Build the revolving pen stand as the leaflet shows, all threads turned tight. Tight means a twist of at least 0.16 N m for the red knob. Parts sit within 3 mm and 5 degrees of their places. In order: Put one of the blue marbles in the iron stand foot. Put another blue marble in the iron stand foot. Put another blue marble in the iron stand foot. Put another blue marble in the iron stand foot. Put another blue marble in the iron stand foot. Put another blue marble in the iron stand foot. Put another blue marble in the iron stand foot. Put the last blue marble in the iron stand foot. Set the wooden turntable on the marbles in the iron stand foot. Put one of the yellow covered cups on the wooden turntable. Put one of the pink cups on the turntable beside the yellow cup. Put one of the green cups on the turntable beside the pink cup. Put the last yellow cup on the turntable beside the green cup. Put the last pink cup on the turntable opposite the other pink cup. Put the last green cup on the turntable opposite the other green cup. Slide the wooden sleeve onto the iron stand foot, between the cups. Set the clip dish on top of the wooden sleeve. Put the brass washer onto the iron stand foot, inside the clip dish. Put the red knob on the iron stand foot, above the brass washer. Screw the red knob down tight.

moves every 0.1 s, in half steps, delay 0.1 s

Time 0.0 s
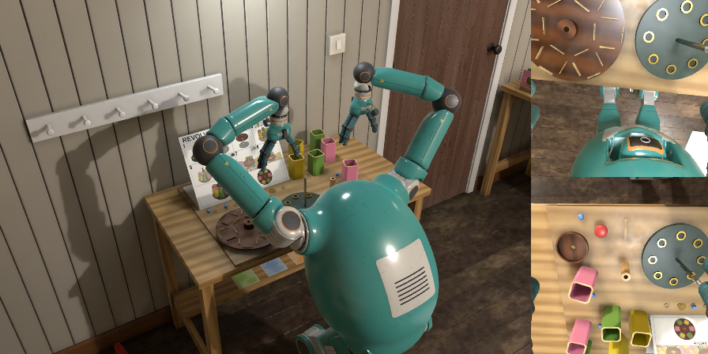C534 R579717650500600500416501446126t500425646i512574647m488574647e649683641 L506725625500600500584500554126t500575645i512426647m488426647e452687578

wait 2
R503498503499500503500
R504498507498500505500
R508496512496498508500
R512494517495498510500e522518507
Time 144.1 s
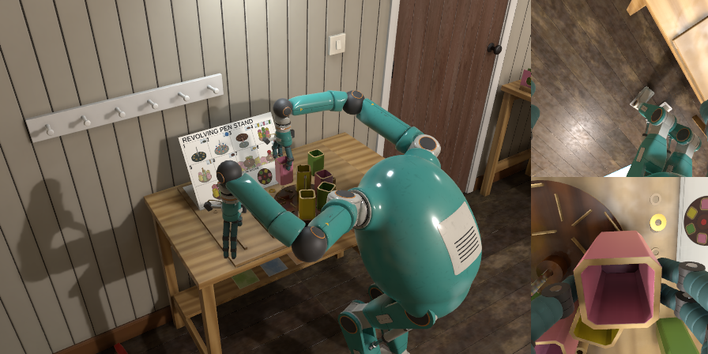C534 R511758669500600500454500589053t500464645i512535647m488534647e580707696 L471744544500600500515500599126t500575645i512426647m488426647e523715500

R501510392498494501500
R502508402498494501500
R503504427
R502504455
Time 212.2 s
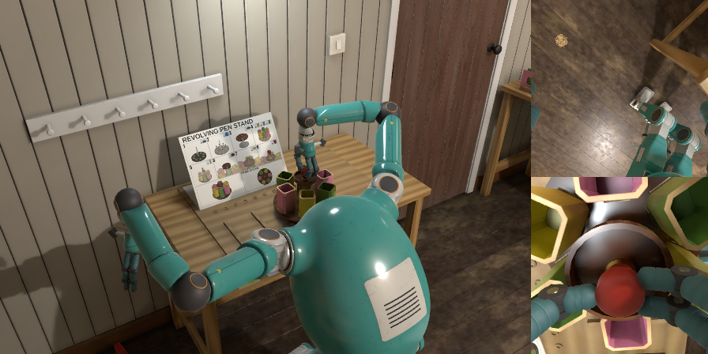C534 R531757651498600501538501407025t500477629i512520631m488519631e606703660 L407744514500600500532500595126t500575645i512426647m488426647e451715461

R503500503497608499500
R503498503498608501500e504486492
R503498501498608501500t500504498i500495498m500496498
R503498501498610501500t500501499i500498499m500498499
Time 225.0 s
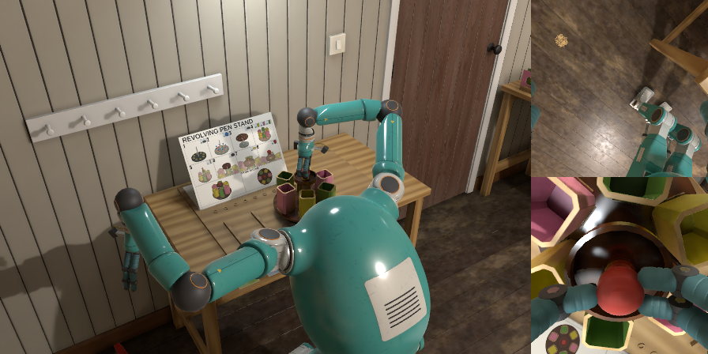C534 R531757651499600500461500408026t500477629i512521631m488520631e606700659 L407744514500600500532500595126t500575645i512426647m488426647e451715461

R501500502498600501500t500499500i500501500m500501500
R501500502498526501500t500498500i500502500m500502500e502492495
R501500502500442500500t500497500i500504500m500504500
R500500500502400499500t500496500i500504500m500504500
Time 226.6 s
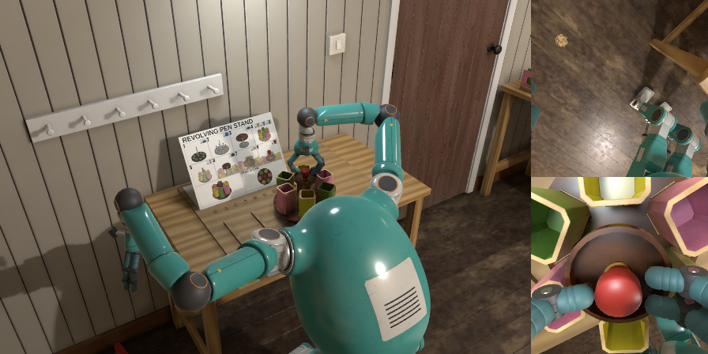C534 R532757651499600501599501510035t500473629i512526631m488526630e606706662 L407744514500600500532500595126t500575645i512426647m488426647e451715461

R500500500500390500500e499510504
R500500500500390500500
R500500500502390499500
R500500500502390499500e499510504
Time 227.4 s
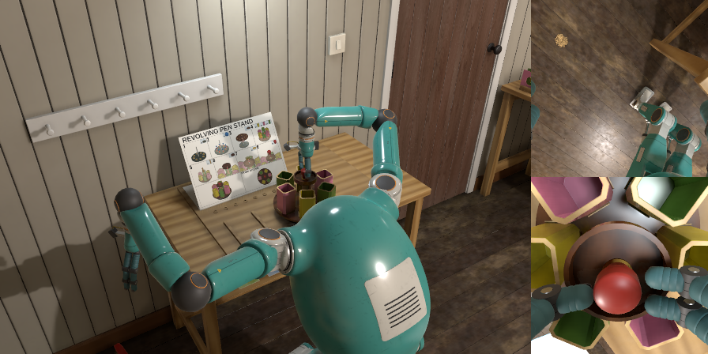C534 R532757651499600501482499598035t500473629i512526631m488526630e604712664 L407744514500600500532500595126t500575645i512426647m488426647e451715461

R500500500500390500500
R500500500502390499500e498514505
R500500500502390499500t500503500i500496499m500497500
R500500500502390499500t500505500i500495499m500495500e497510503
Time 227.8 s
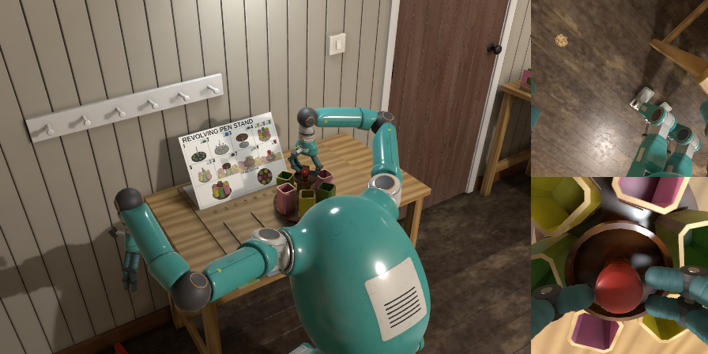C534 R532757651499600501415499553035t500473629i512526631m488526630e604715665 L407744514500600500532500595126t500575645i512426647m488426647e451715461

R500500500502396499500i500495500
R500500500502432499500i500495500m500495500
R500500500500474500500t500497500i500501500m500495500
Ri500501500m500495500
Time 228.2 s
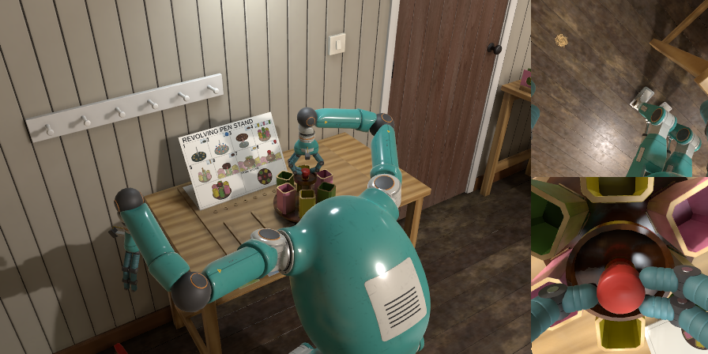C534 R532757651499600501400499494027t500477629i512522631m488521630e603717666 L407744514500600500532500595126t500575645i512426647m488426647e451715461

R500500500500500500500t500501499i500498499m500500499
R500500500500504500500t500505498i500495498m500498498
R502500499500542500500t500507498i500493498m500496498
R502500499498584501500t500503499i500496499m500497499e507488496
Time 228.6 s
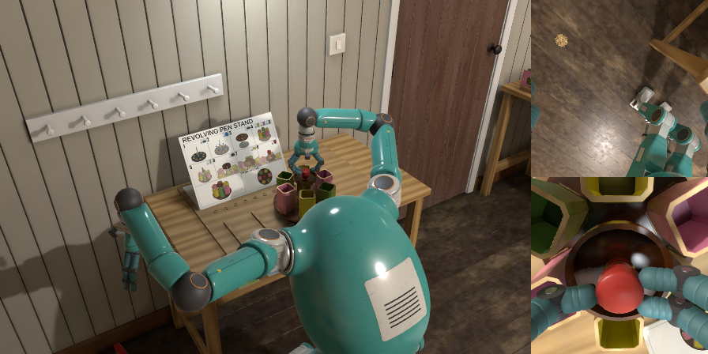C534 R531757651499600501400499499026t500477629i512521630m488520630e603717666 L407744514500600500532500595126t500575645i512426647m488426647e451715461

R500500500498604501500t500503499i500495499m500496499
R500500500498610501500e506482494
R500500500498612501500t500504499
R500500500498610501500
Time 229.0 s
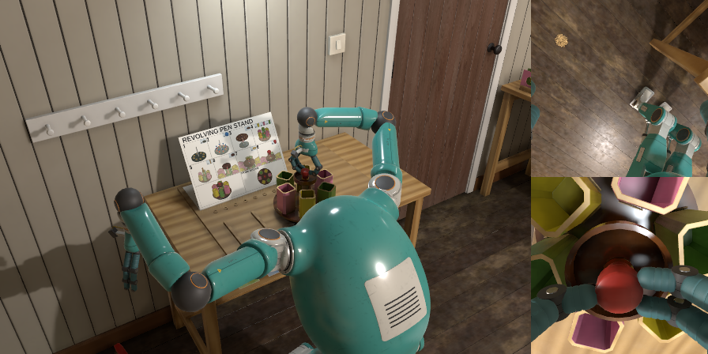C534 R532757651499600501428499570026t500477629i512520631m488519630e604714665 L407744514500600500532500595126t500575645i512426647m488426647e451715461

R500500500498610501500
R500500500498610501500e506484494
R499500503498610501500
R499500503498610501500
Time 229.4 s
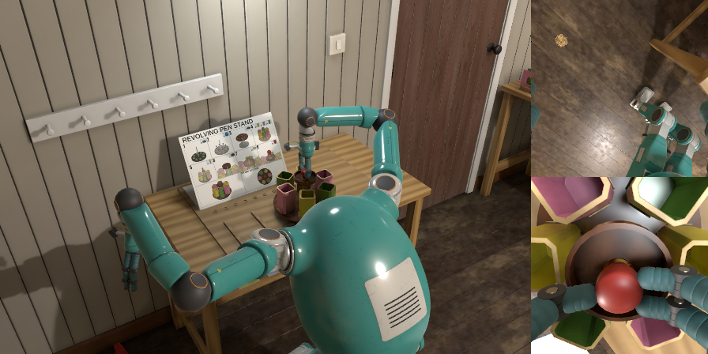C534 R532757651499600500503500600026t500476629i512520631m488519630e605712664 L407744514500600500532500595126t500575645i512426647m488426647e451715461

R499500503498610501500t500505498e504486494
R499500503498610501500t500506497i500496498
R499500503498610501500t500507497i500495498m500496499
R499500503498612501500
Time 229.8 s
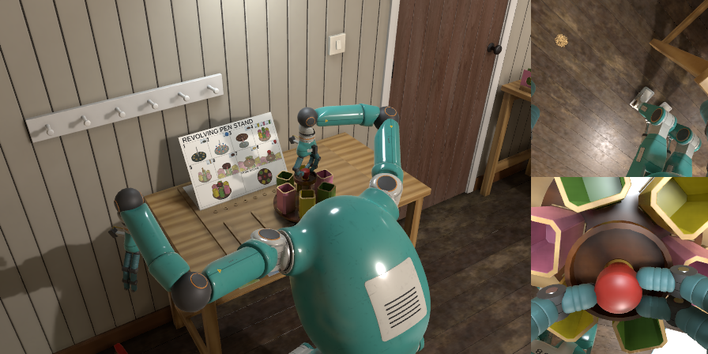C534 R532757651499600500575501566026t500476629i512520631m488519630e605709663 L407744514500600500532500595126t500575645i512426647m488426647e451715461

R499500504498610501500e502484493
R499500504498610501500m500496498
R499500504498610501500
R500502500498610501500
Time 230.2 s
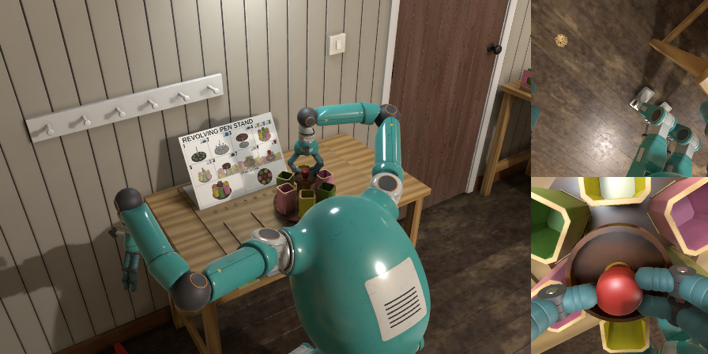C534 R532757651499600501599501489025t500477629i512519630m488520631e606706662 L407744514500600500532500595126t500575645i512426647m488426647e451715461

R499502498498612501500e499484492
R499500496498608501500i500498499m500492497
R497500497498582501500
R497500497498554501500
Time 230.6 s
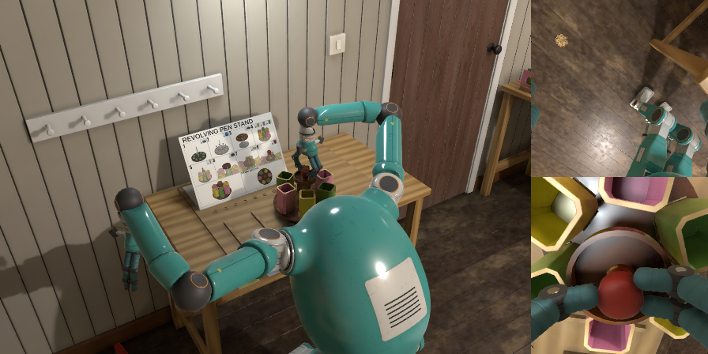C534 R532757652499600501562501422025t500477629i512518630m488521631e606703661 L408744514500600500532500595126t500575645i512426647m488426647e451715461

R495500498500540500500
R500500500500488500500
R501500502
hold
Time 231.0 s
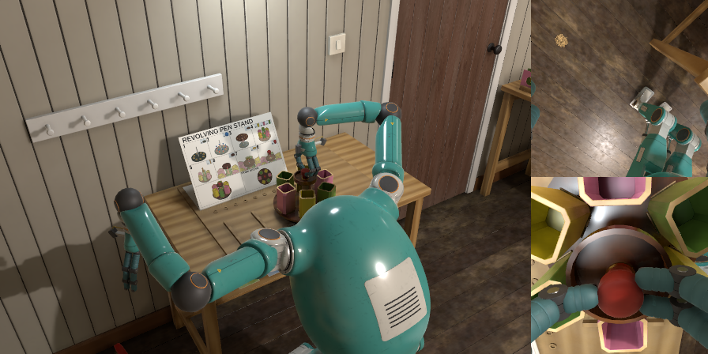C534 R532757651499600500554501416025t500478629i512519630m488521631e606703660 L407744514500600500532500595126t500575645i512426647m488426647e451715461

hold
hold
R500500500502512499500t500507497i500496498m500491496
R500500500500526500500t500511495i500492497m500487494
R498500501500532500500t500510495i500494497m500488494
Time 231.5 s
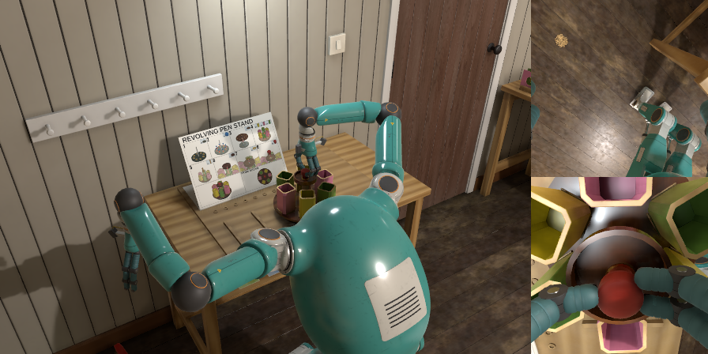C534 R532757651499600501549501413025t500478629i512518630m488521631e606704661 L407744514500600500532500595126t500575645i512426647m488426647e451715461

R498500501500530500500t500511495i500493497m500487494
R498500501500518500500t500511494m500486493
hold
hold
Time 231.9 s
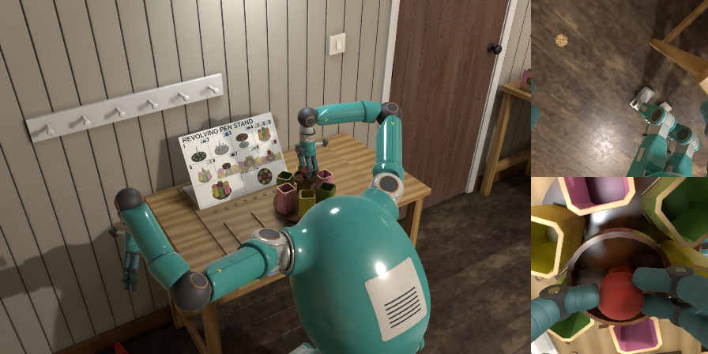C534 R533757651500600500535500406024t500478629i512517630m488522631e607703660 L407744514500600500532500595126t500575645i512426647m488426647e451715461

Rt500509496i500495498m500489495
R496498501t500503499i500498500m500496499
R496496501t500499500i500501500m500501500
R496494501t500497500i500502500m500502500
R497484499t500496500i500504500m500503500
R499478498t500495500i500504500m500504500e500486494
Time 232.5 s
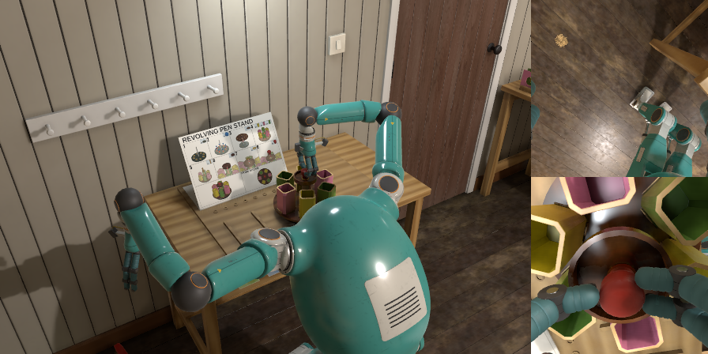C534 R532756652500600500534500406028t500476629i512519631m488524632e606703660 L407744514500600500532500595126t500575645i512426647m488426647e451715461

R500484500t500497500i500505500m500503500
Ri500505500m500501499
hold
hold
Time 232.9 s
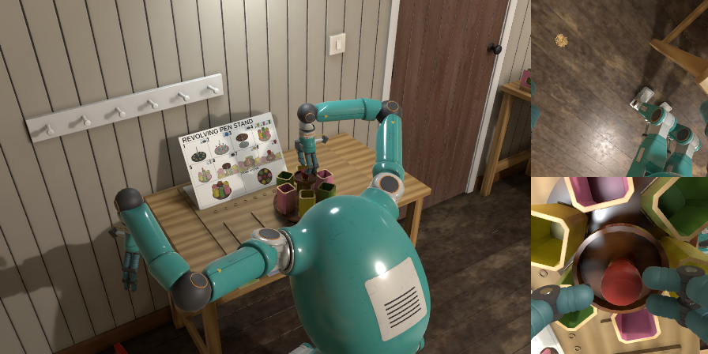C534 R532754652499600500534501406036t500473629i512525631m488527631e606701659 L407744514500600500532500595126t500575645i512426647m488426647e451715461

Rt500500501
Rt500495507i500506506m500505506
Rt500482514i500520514m500520514
Rt500465516i500537516m500537516
Rt500464510i500540509m500540509
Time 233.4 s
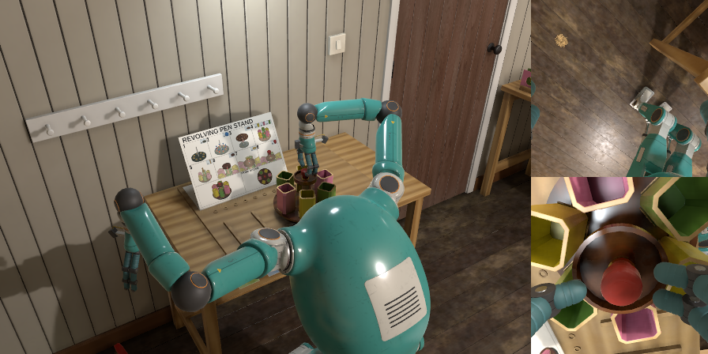C534 R532754652499600500534501406060t500461640i512539641m488539641e606701659 L407744514500600500532500595126t500575645i512426647m488426647e451715461

Rt500471502
Rt500484499i500513499m500513499
hold
Rm500501500
R500498500
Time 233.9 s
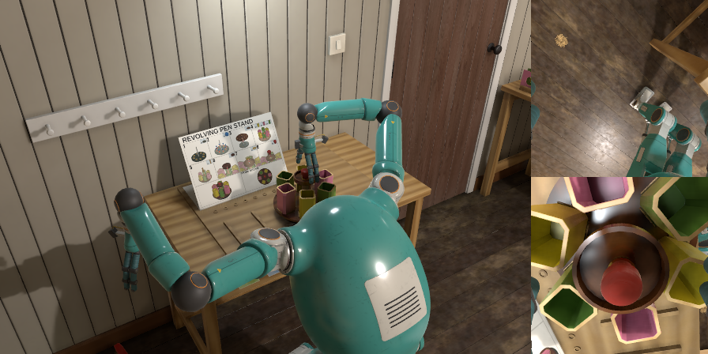C534 R532754652499600500534501406126t500425646i512574647m488574647e606701659 L407744514500600500532500595126t500575645i512426647m488426647e451715461

R500492500
R498482501
R498474501
R499468498
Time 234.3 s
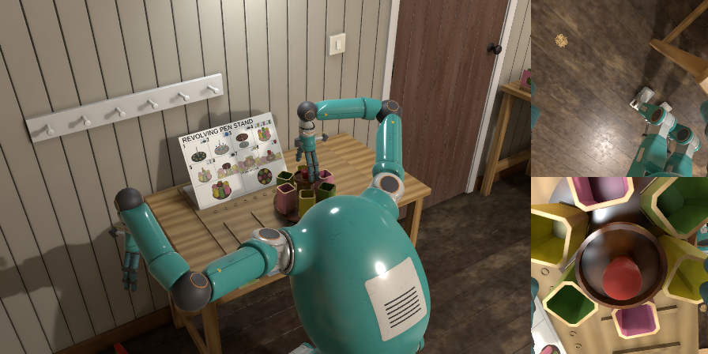C534 R532751652499600500534500406126t500425646i512574647m488574647e606701659 L407744514500600500532500595126t500575645i512426647m488426647e451715461

R497468497
R494474496
R487482492
R479492488501498497500t500505500i500496500m500496500
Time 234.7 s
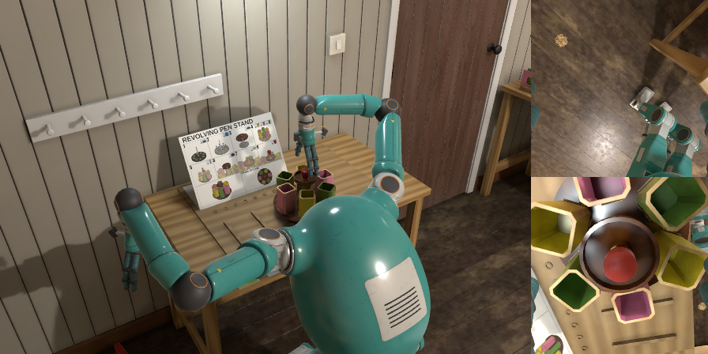C534 R531745651499600500534500406126t500425646i512574647m488574647e605699658 L407744514500600500532500595126t500575645i512426647m488426647e451715461

R471506483506494492500t500512500i500488500m500488500
R463516479508490487500m500489500
R456526475508484480500t500509499i500490499m500490499
R455534473509482476500t500507499i500489499m500490499e408488489
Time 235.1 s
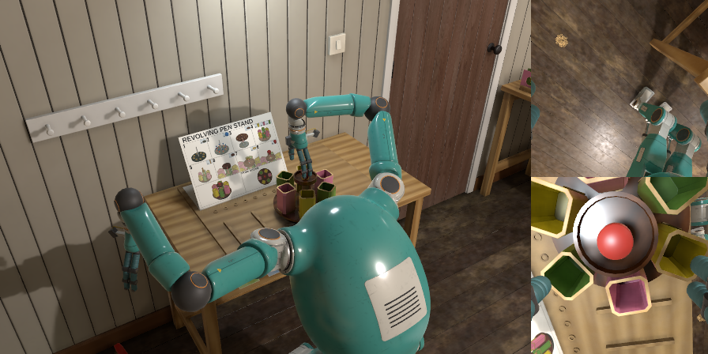C534 R524746647507600505540502408109t500436646i512563647m488563647e595696658 L407744514500600500532500595126t500575645i512426647m488426647e451715461

R458534476509484478500t500506500i500489500m500489500
R463528479507488485500t500506500i500488500m500488500
R471520483504492492500t500506500i500487500m500488500
R478514486t500508500i500495500m500495500
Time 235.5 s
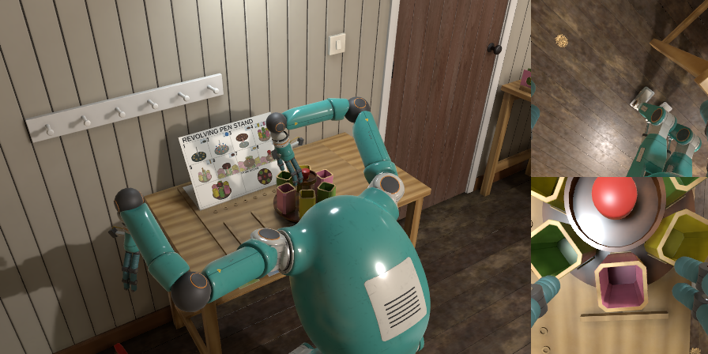C534 R516753642520597512550500413089t500443646i512549647m488549647e577695656 L407744514500600500532500595126t500575645i512426647m488426647e451715461

R484506491t500508500i500495500m500495500
R487500494t500509500i500497500m500497500
R492508494t500498500i500498500m500498500
R497520499t500506500i500492500m500492500
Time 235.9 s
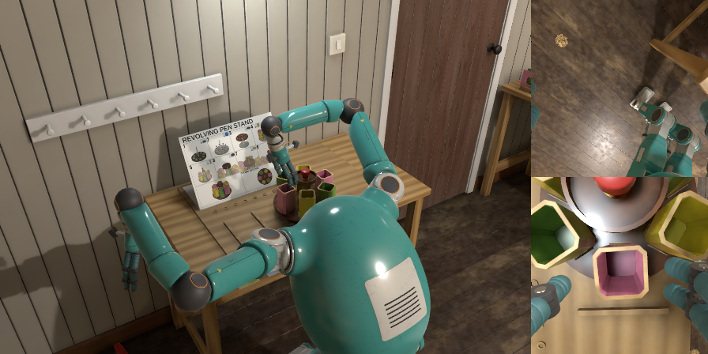C534 R512754640521597512550500414073t500453646i512543646m488543647e572696655 L407744514500600500532500595126t500575645i512426647m488426647e451715461

R500524500t500503500i500499500m500499500
R501520502t500505500
R500514500t500504500i500499500m500498500
Rt500501500i500502500m500501500
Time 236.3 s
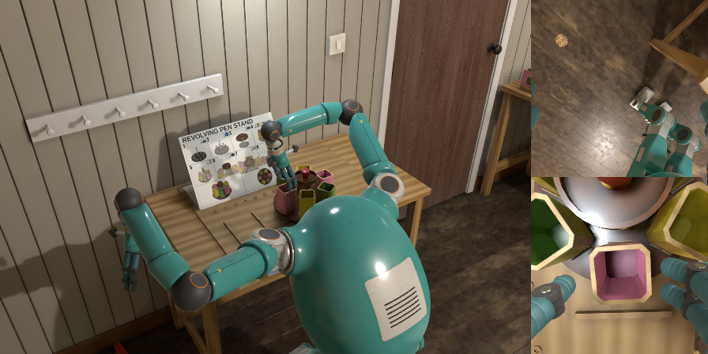C534 R512759640521597512550500414068t500456646i512541647m488541647e571697656 L407744514500600500532500595126t500575645i512426647m488426647e451715461

hold
hold
R503522501500498500500i500501500
R503544501
R501544502499498498500
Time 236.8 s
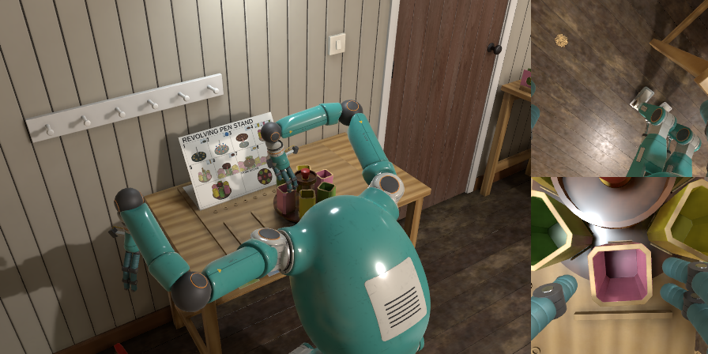C534 R512761640520597512551500414067t500457646i512542647m488541647e571698656 L407744514500600500532500595126t500575645i512426647m488426647e451715461

R500530500t500504500i500496500m500496500
R500518500t500505500i500495500m500495500
R500512500i500495500m500495500
R500508500t500505500i500495500m500495500
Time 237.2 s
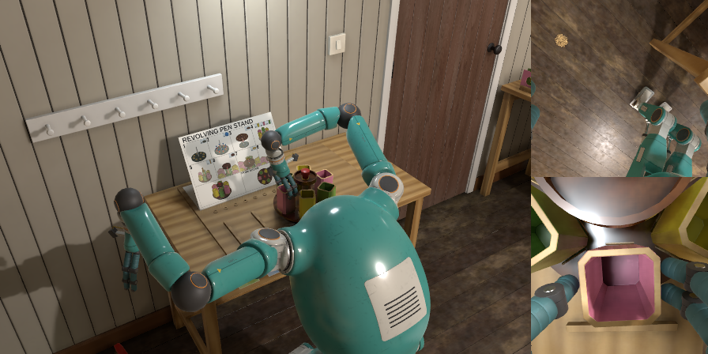C534 R512768640521597512552500414062t500459646i512539647m488539647e570702658 L407744514500600500532500595126t500575645i512426647m488426647e451715461

Rt500505500i500495500m500495500
Rt500505500i500495500m500495500
Rt500502500i500499500m500499500
Rt500506498i500496499m500496499
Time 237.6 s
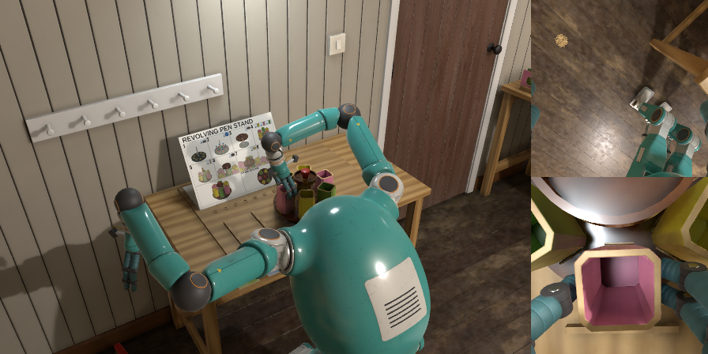C534 R512769640521597512552500414055t500463646i512535647m488535647e570702658 L407744514500600500532500595126t500575645i512426647m488426647e451715461

Rt500511498i500493499m500493499
Rt500512498i500491499m500491499
Rt500512498i500491499m500490499
Ri500490499
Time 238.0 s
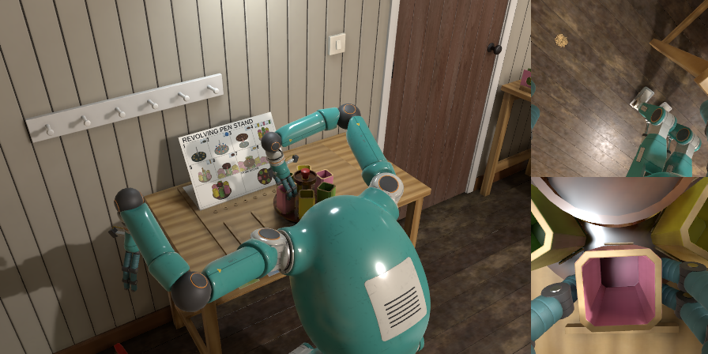C534 R512769640521597512552500414053t500464645i512535647m488535647e570702658 L407744514500600500532500595126t500575645i512426647m488426647e451715461

hold
hold
R502500495501494502500
R504500494501492502500
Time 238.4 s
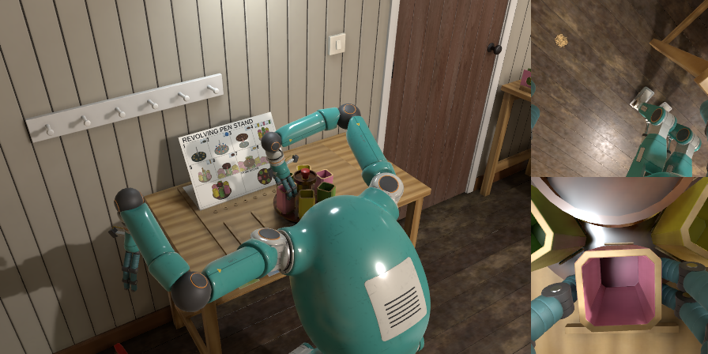C534 R512769640521597512552499414053t500464645i512535647m488534647e570702658 L407744514500600500532500595126t500575645i512426647m488426647e451715461

R502500499500498500500
R498500505500506500500
R494500508500510500500
R494500508500512500500
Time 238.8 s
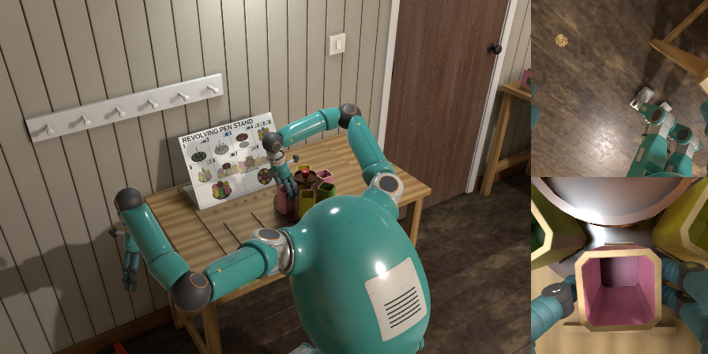C534 R513769640520597513553500415053t500464645i512535647m488534647e570702658 L407744514500600500532500595126t500575645i512426647m488426647e451715461

hold
hold
hold
hold
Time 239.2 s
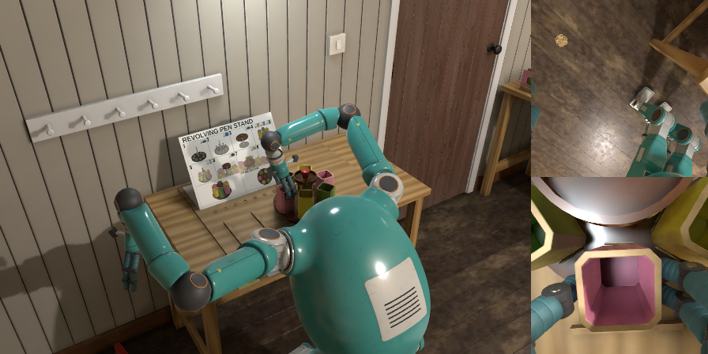C534 R512769641521597511548500412053t500464645i512535647m488534647e570702658 L407744514500600500532500595126t500575645i512426647m488426647e451715461

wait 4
Rt500511498i500491498m500491498
Rt500505499i500496499m500496499
Rt500499500i500501500m500501500
Rt500498500i500502500m500502500
Rt500497500i500503500m500503500
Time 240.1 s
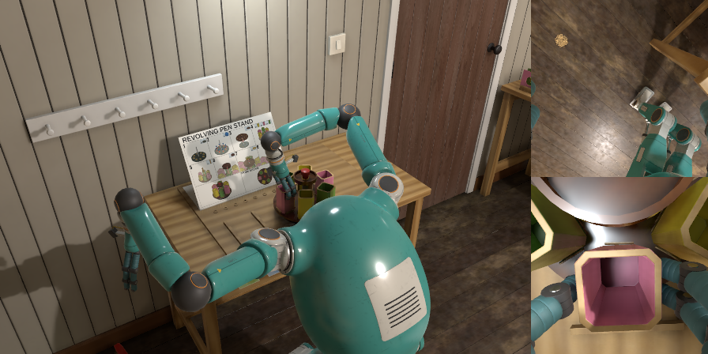C534 R512769641521597512548500412054t500463645i512535647m488535647e570702658 L407744514500600500532500595126t500575645i512426647m488426647e451715461

Ri500503500m500503500
Rt500498500
hold
hold
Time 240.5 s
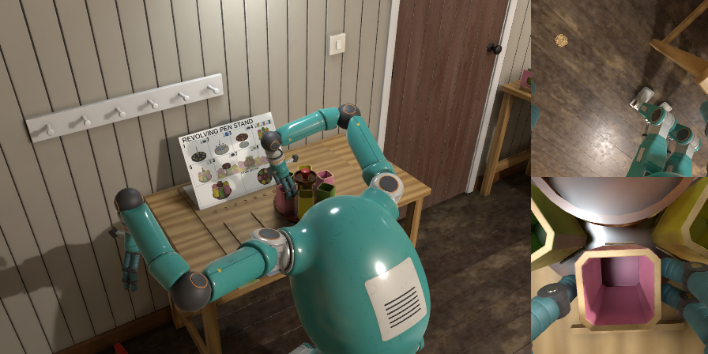C534 R512769641521597512548500412061t500460645i512539647m488539647e570702658 L407744514500600500532500595126t500575645i512426647m488426647e451715461

Rt500498500i500502500m500502500
Rt500499500i500501500m500501500
Rt500497500i500503500m500503500
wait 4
Rt500505500i500495500m500495500
hold
Rt500505500i500495500m500495500
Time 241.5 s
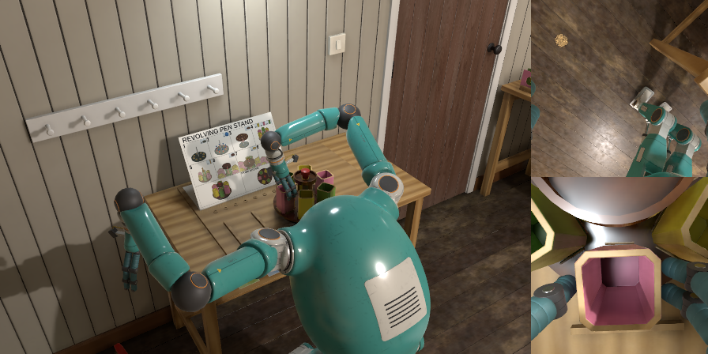C534 R512769641521597512548500412063t500459645i512540647m488539647e570702658 L407744514500600500532500595126t500575645i512426647m488426647e451715461

Rt500505500i500495500m500495500
Rt500505500i500495500m500495500
Rt500501500i500495500m500495500
Rt500503500i500498500m500498500
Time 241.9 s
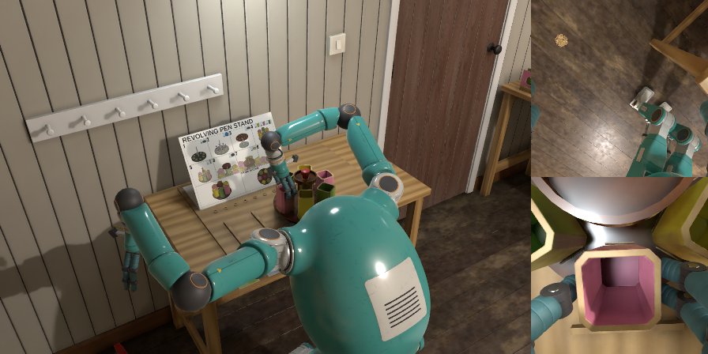C534 R512769641521597512548500412055t500463646i512535647m488535647e570702658 L407744514500600500532500595126t500575645i512426647m488426647e451715461

Rt500508499i500496499m500495499
Rt500513498i500493499m500493499
Ri500492498m500492498
R498500501500502500500t500512497i500490498m500490498
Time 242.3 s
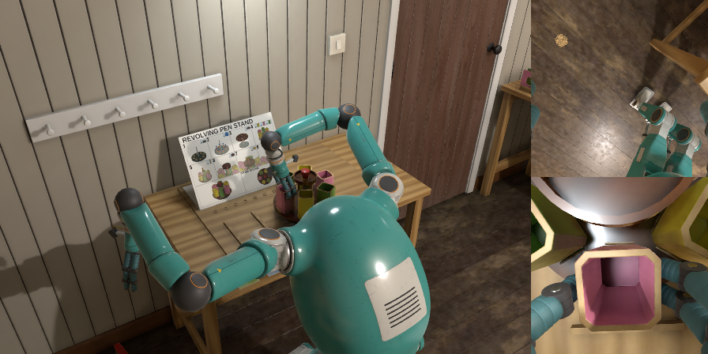C534 R512769641521597512548500412053t500464646i512535647m488535647e570702658 L407744514500600500532500595126t500575645i512426647m488426647e451715461

R497500503500506500500e496494495
R498500505499508498500
R501498502500500500500
R503500497500492500500
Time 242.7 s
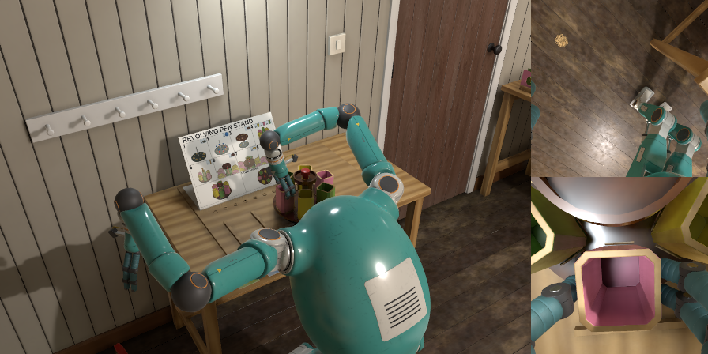C534 R512769641522597511545499411053t500464645i512535646m488535647e569702657 L407744514500600500532500595126t500575645i512426647m488426647e451715461

R504500492500490500500
R503500490500488500500
R502498495
hold
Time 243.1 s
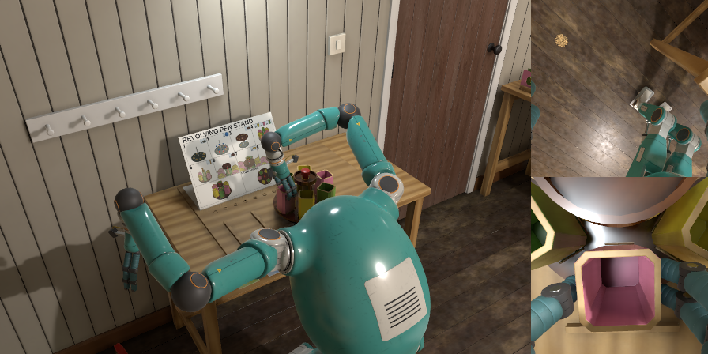C534 R512769640521597512552500415053t500464645i512535646m488534647e570702657 L407744514500600500532500595126t500575645i512426647m488426647e451715461

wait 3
Rt500506499i500495499m500495499
Rt500499500i500499500m500499500
Rt500499500i500502500m500502500
Rt500498500i500503500m500503500
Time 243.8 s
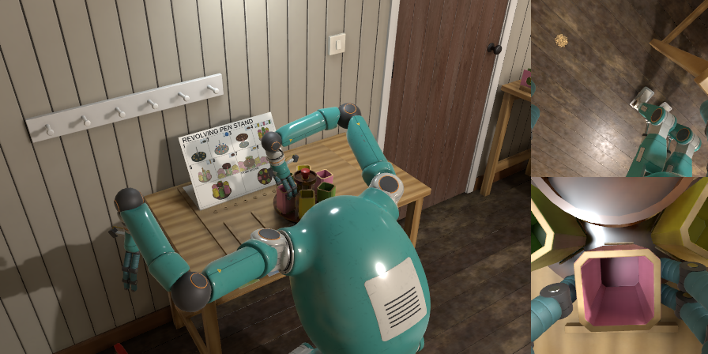C534 R512769640521597512552500415055t500462645i512535646m488535647e570702658 L407744514500600500532500595126t500575645i512426647m488426647e451715461

Rt500498500i500503500m500503500
hold
Rm500502500
Ri500501500
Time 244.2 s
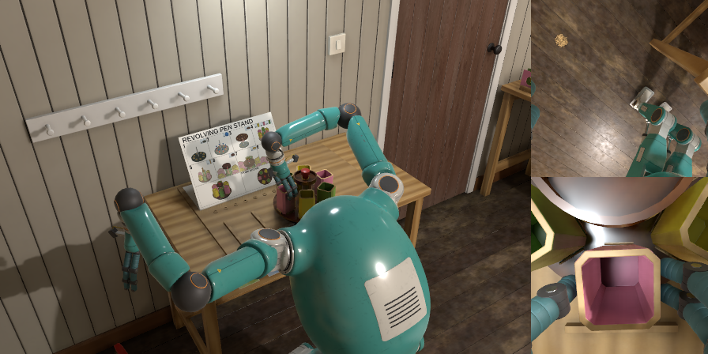C534 R512769640521597512552499415060t500461645i512538646m488538647e570702658 L407744514500600500532500595126t500575645i512426647m488426647e451715461

hold
hold
Rt500498500i500502500m500502500
hold
Rt500497500i500503500m500503500
Ri500503500
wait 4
R500482500
